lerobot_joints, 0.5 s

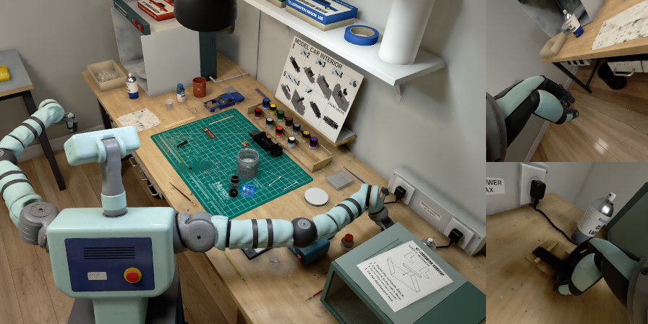R joints -12 85 39 42 75 -96 134, 217 -898 789, 16 -27 -95, -86 -50 0, 15, tips 14 20 90, 14 59 91, 5 37 62. L joints 103 68 -70 66 96 -67 48, 768 330 850, 5 -3 -100, -100 -5 -5, 13, tips 12 -27 104, 19 -52 106, 6 -52 105. Torso joints 73. Base. Camera -631 -304 1889, 75 -5 -66, -4 -100 3
{"right_j1.pos": -12.3, "right_j2.pos": 85.4, "right_j3.pos": 38.7, "right_j4.pos": 42.1, "right_j5.pos": 75.4, "right_j6.pos": -96.4, "right_j7.pos": 134.2, "right_grip.pos": 19, "right_thumb_x.pos": 14.0, "right_thumb_y.pos": 19.9, "right_thumb_z.pos": 90.0, "right_index_x.pos": 14.0, "right_index_y.pos": 58.5, "right_index_z.pos": 91.5, "right_middle_x.pos": 5.3, "right_middle_y.pos": 36.7, "right_middle_z.pos": 62.1, "left_j1.pos": 103.1, "left_j2.pos": 68.0, "left_j3.pos": -70.5, "left_j4.pos": 66.2, "left_j5.pos": 96.0, "left_j6.pos": -67.4, "left_j7.pos": 48.4, "left_grip.pos": 16, "left_thumb_x.pos": 12.4, "left_thumb_y.pos": -26.5, "left_thumb_z.pos": 104.5, "left_index_x.pos": 19.3, "left_index_y.pos": -51.9, "left_index_z.pos": 105.8, "left_middle_x.pos": 5.6, "left_middle_y.pos": -52.0, "left_middle_z.pos": 105.0, "t1.pos": 73.1, "forward.pos": 0.0, "left.pos": 0.0, "turn_left.pos": 0.0}

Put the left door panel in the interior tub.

{"right_j1.pos": -12.1, "right_j2.pos": 85.5, "right_j3.pos": 38.5, "right_j4.pos": 42.0, "right_j5.pos": 75.4, "right_j6.pos": -96.3, "right_j7.pos": 134.1, "right_grip.pos": 7, "right_thumb_x.pos": 14.2, "right_thumb_y.pos": 25.2, "right_thumb_z.pos": 90.0, "right_index_x.pos": 14.8, "right_index_y.pos": 49.6, "right_index_z.pos": 91.5, "right_middle_x.pos": 5.3, "right_middle_y.pos": 36.7, "right_middle_z.pos": 62.2, "left_j1.pos": 103.1, "left_j2.pos": 68.0, "left_j3.pos": -70.5, "left_j4.pos": 66.2, "left_j5.pos": 96.0, "left_j6.pos": -67.4, "left_j7.pos": 48.4, "left_grip.pos": 16, "left_thumb_x.pos": 12.4, "left_thumb_y.pos": -26.8, "left_thumb_z.pos": 104.5, "left_index_x.pos": 18.8, "left_index_y.pos": -52.1, "left_index_z.pos": 105.8, "left_middle_x.pos": 5.5, "left_middle_y.pos": -51.9, "left_middle_z.pos": 105.0, "t1.pos": 73.1, "forward.pos": 0.0, "left.pos": -0.1, "turn_left.pos": 0.0}
